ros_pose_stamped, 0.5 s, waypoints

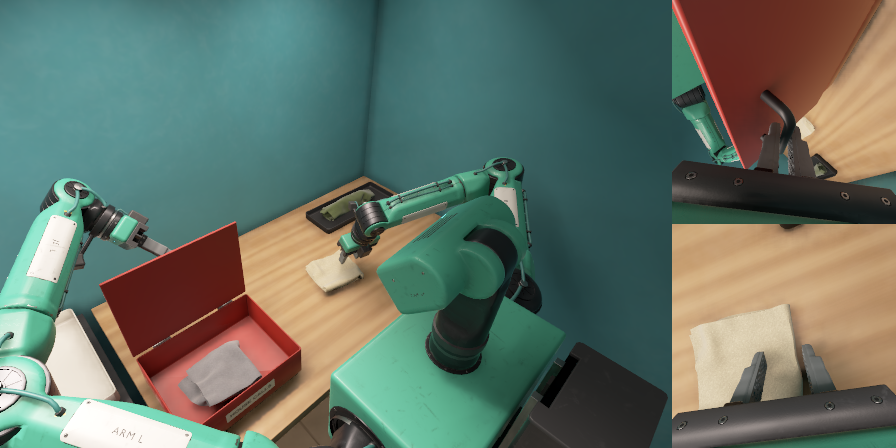R 530 -288 40, 38 -6 -93, -21 -98 -3, 41. L 606 186 274, -48 -58 -66, 81 0 -58, 10. Base. Camera -63 374 841, 56 -56 -61, -69 -72 3
right_pose: {position: {x: 0.5297, y: -0.2878, z: 0.0399}, orientation: {x: 0.975, y: -0.107, z: 0.193, w: 0.008}}
right_gripper: {position: 0.0411}
left_pose: {position: {x: 0.6057, y: 0.1863, z: 0.2744}, orientation: {x: -0.576, y: -0.706, z: 0.412, w: 0.002}}
left_gripper: {position: 0.0098}
base: {forward: 0.0000, left: 0.0000, turn_left: 0.000}

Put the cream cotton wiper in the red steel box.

right_pose: {position: {x: 0.5296, y: -0.2885, z: 0.0177}, orientation: {x: 0.975, y: -0.107, z: 0.194, w: 0.007}}
left_pose: {position: {x: 0.6062, y: 0.1867, z: 0.2773}, orientation: {x: -0.575, y: -0.708, z: 0.410, w: 0.000}}
left_gripper: {position: 0.0084}
base: {forward: 0.0002, left: 0.0002, turn_left: 0.000}
